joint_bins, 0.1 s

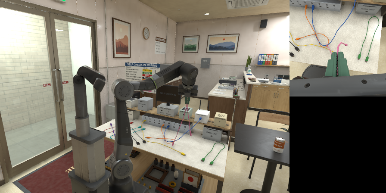R joints 37 9 56 21 97 -45, 420 -251 384, 45 11 -88, 23 -97 0, 2. Torso joints 331. Base. Camera -555 -516 656, 83 50 -24, 51 -86 2

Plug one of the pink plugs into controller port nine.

123 129 115 124 135 143 0 128 128 128 128
